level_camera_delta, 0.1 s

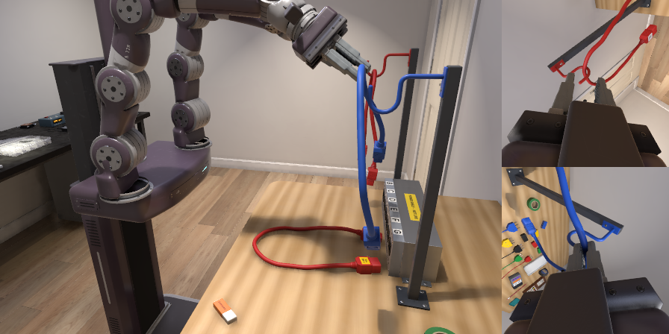R 193 75 637, 67 57 -48, 68 -72 11, 10. L 259 88 1019, 85 51 10, -46 65 60, 36. Base. Camera 540, -1 37 93, 100 3 0

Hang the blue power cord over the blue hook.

R532514493493500501490 L500500500 B500500500
